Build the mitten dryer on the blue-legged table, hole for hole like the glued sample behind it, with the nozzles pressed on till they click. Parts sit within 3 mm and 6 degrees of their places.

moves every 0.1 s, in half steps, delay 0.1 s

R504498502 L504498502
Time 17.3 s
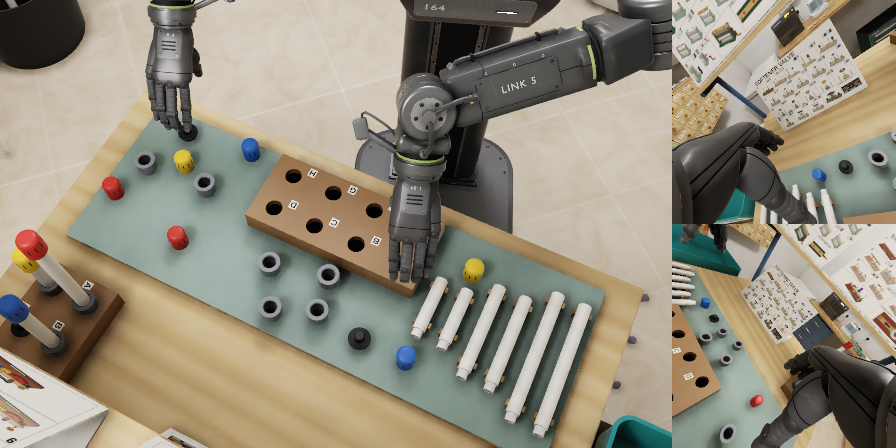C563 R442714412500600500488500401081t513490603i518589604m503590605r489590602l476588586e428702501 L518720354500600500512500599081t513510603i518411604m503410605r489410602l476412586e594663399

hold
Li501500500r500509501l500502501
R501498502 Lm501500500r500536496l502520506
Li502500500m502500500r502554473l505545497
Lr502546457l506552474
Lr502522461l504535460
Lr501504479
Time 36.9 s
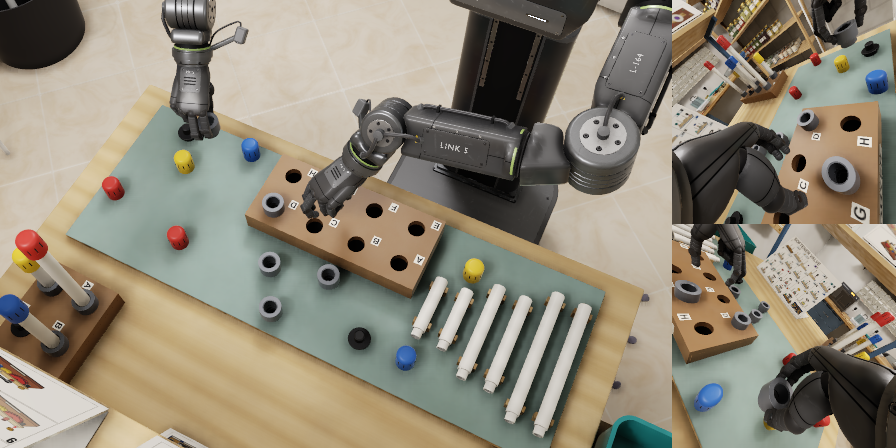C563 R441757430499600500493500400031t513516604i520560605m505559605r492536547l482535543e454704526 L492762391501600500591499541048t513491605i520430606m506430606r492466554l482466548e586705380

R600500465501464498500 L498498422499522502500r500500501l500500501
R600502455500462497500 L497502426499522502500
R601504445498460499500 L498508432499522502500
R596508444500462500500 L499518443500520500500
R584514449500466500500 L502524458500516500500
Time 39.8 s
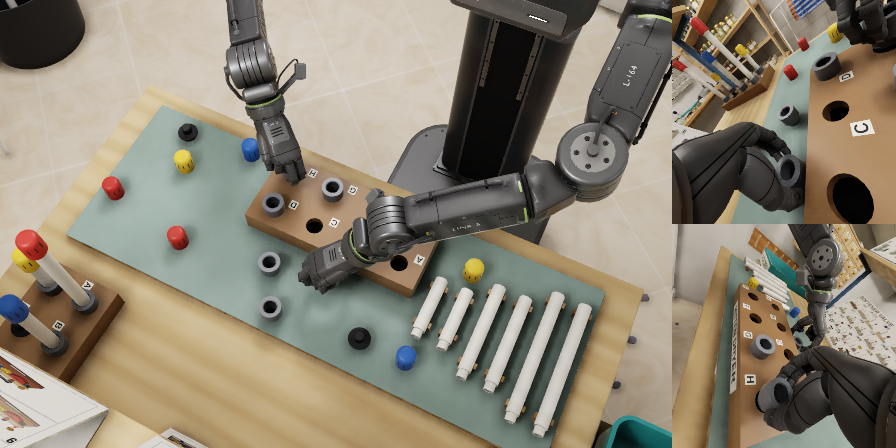C563 R474768414500600500539500408031t513516604i520560605m505559605r492536547l482535543e458732508 L491779368500600500599500516039t513487605i520435606m506436606r492466555l482467550e585716383

R503510502 Lt500496500i500506500m500506500
R502510501 Lt499500500m500501499
R502510501 Lt500492499i499503499m500504498r500500499
Lt501485497i499505498m499507497r500500497l501500498
Lt502479495i499508498m499509497
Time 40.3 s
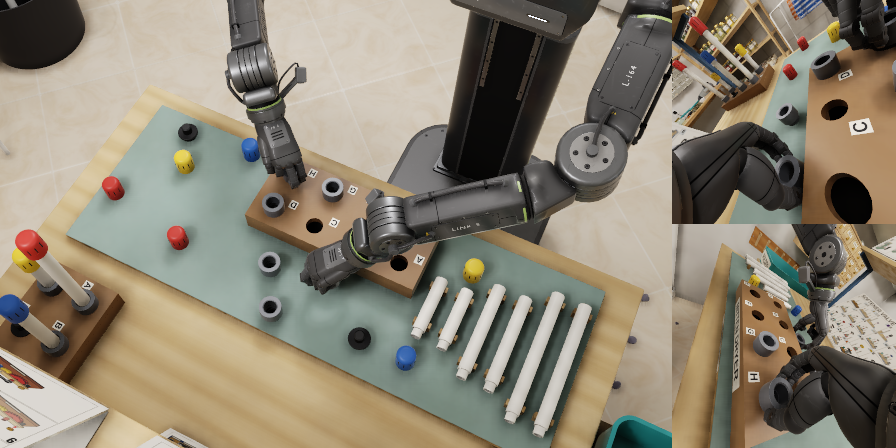C563 R474771414500600500539500408031t513516604i520560605m505559605r492536547l482535543e459733509 L491780368500600500599500516034t512487605i520441606m506440605r492466555l482467550e585717384

hold
Li499509498m500510497r500500498l501500498
Lt501484497m500509497r500500498
Lt500487498i499507499m500508498r500500498l500500498
R503500500t501509498i499495499m500495498 L502490501r500500498l500500498
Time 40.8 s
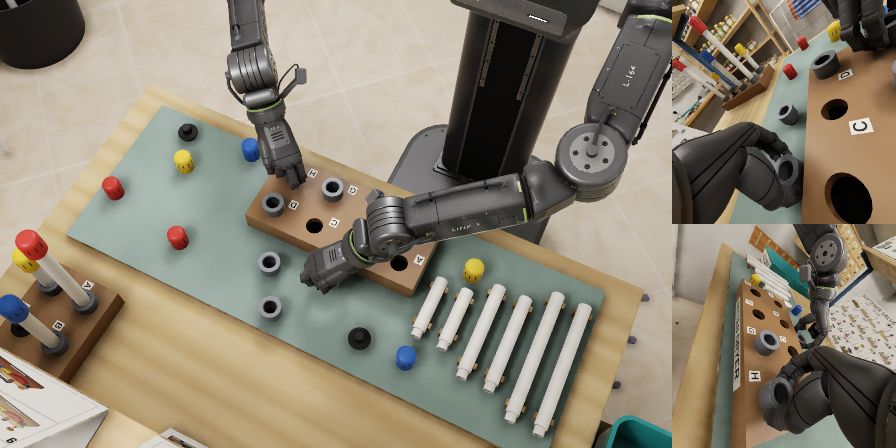C563 R474771414500600500539500408031t513516604i520560605m505559605r492536547l482535543e459733509 L491780368500600500599500516031t513484604i520441605m505441605r492466552l483467547e585717384

R503504500t500499500i500499500m500499500 L502478501r500500498
Ri500501500m500501500 L504460501t501486497r500500498l500500498e506474489
R503502502t500499500i500502500m500502500 L507440503499502502500
R503492502t500499500i500503500m500503500 L517424508499504502500
R503478502t500498500i500503500m500503500 L529414515500506500500t501485497i499507498r500499499l500499499
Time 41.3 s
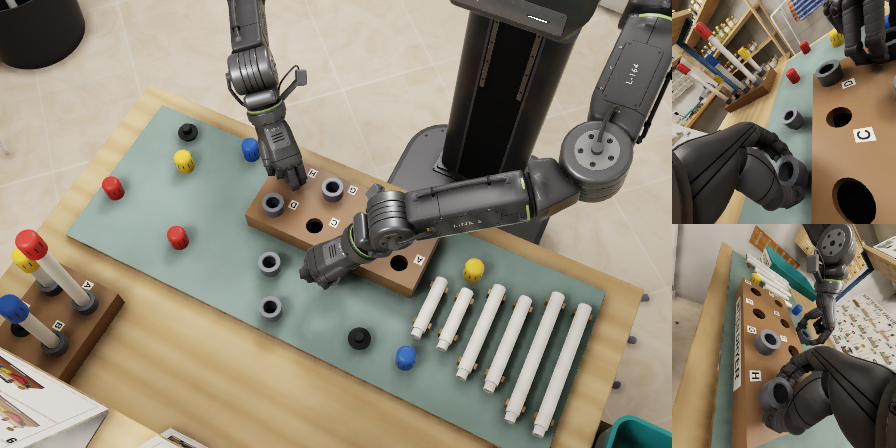C563 R474772414500600500539500408035t514514605i521562605m505561605r492536547l482535543e459734509 L491774368500600500599500516031t512485605i520441606m505441606r492466549l482467544e586713382

R496462505500502500500t499494500i500507500m500508500r500500502l500500502 L550416527500506500500t502483497i499508498m500509497
R487452510500506500500t499495500r500499503l500499503 L573428537501506498500t502481496i499509498m500510497r500499499
R466454524500514500500r500498506l500498505 L594448549501508498500t502480496r500499499l500499499e591462470
R442466538500522500500 L607470555
R416480554500528500500t500506500i499495500m500495500r500499505l501499504 L612488559501508498500
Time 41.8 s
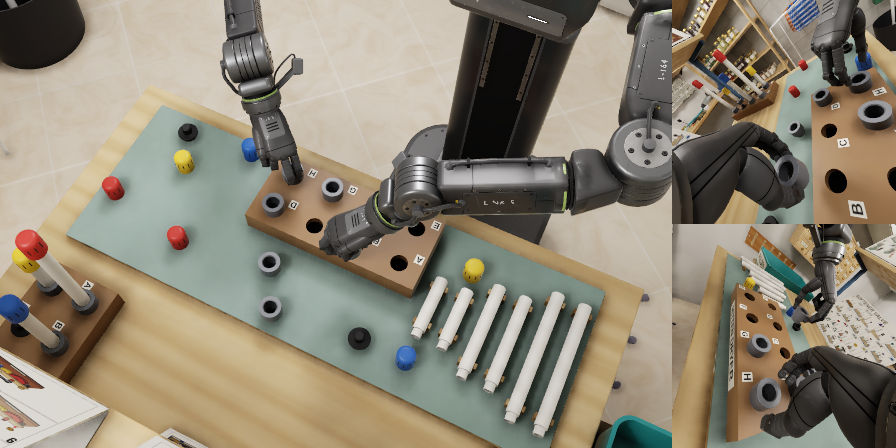C563 R472765416500600500536500407047t513509605i521569605m505569605r492535550l482534546e457729510 L502759374499600499599501512031t513485605i520441606m506441606r492465548l482466543e600704375

R396490563502534501500m500491500 L608500558
R390494568502536501500m500495500 L594506552503506500500
R391496566502534501500t500505500i500495500m500495500l500500501e486360550 L579514542503506500500
R400496561502532501500i500495500m500497500e483308515 L563520533
R399494560502532501500t499504500 L545530523501504498500
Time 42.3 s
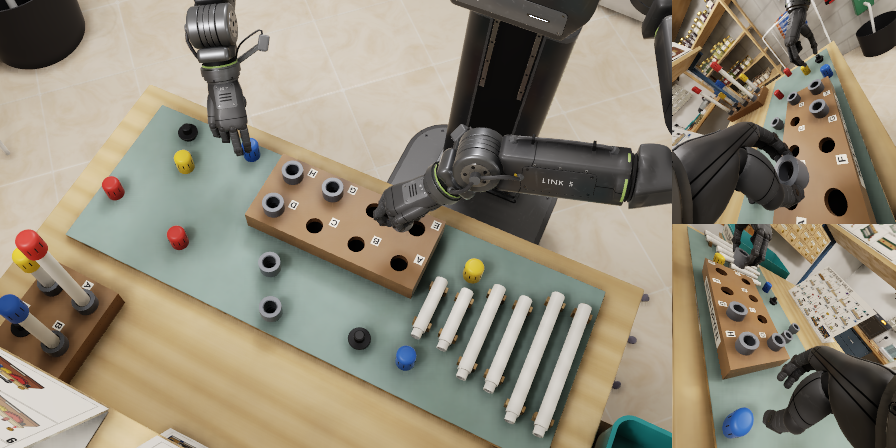C563 R451762429501600500513500401036t513515605i520564605m505563605r492534555l482533550e454709524 L523758385499600499600501508031t513484605i520441606m506441606r492465547l482465543e620703373

R396492560500534503500t500505499 L529536515
R399496560500532503500t500502500 L517534508t501487497i499507498m500507497r499499499
R412502555499528502500t500505499i500497499m500497499 L506524505
R434514544500522500500t500499500i500499500m500500501 L503514502
R454524532502518501500 Lt501485497i499506498m499507498
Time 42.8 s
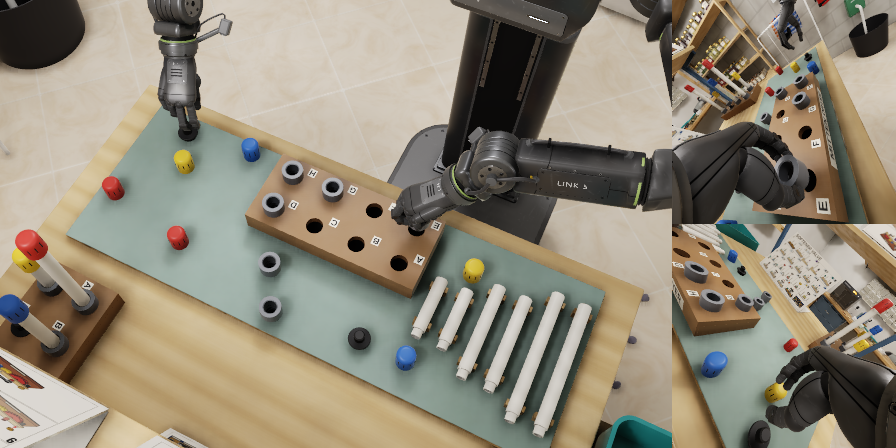C563 R429762440500600500490500401027t513520604i520559605m505559605r492534555l482533550e454683525 L529765388500600500600500506031t513485604i520442605m506441605r491464547l482465543e624707374

R475528518502512501500m500501501
R490524510i500501500
hold
L503498502
hold
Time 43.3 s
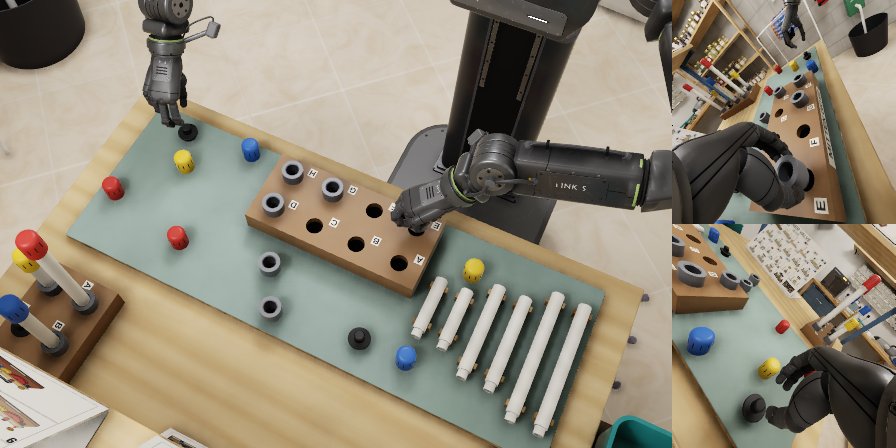C563 R423767444500600500482500402028t513519604i520559605m505559606r492534555l482533550e454686525 L529766388500600500600500506031t513485604i520441605m505441605r491464547l481465543e624707374

R503498502
hold
hold
R502510501 L502500501
R502528501 L499502502
R502546501 L497506500
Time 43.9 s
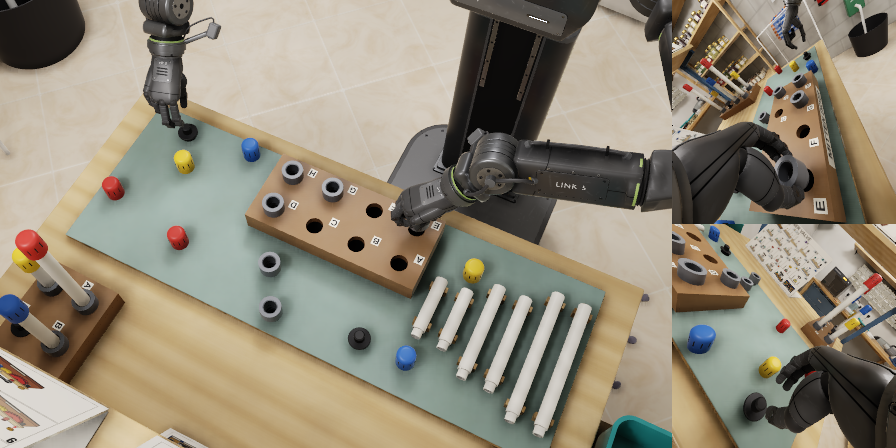C563 R423768445500600500482500402028t513519604i520560605m505559606r492534555l482533550e453686525 L529766388500600500600500506031t513485604i520441605m505441605r491464547l481465543e624707374

R503556502m500498499 L500508500e493498499
R503552502t500504500i500495500m500494499 L500508500
R504540501 L503508500
R504524501t500504500 L503508500
Rt500504500i500495500m500496500 L504510501
